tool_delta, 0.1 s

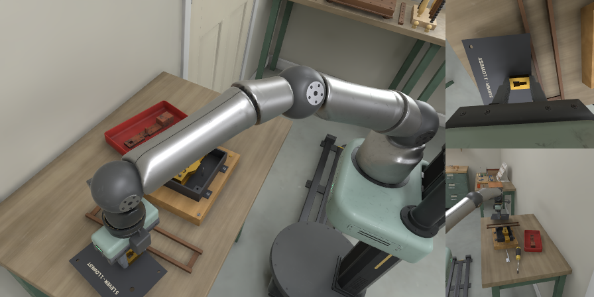R -109 611 281, 0 100 0, 62 0 78, 36. Camera 665, 9 72 69, 99 -12 0

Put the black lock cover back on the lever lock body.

R502526481500500518464
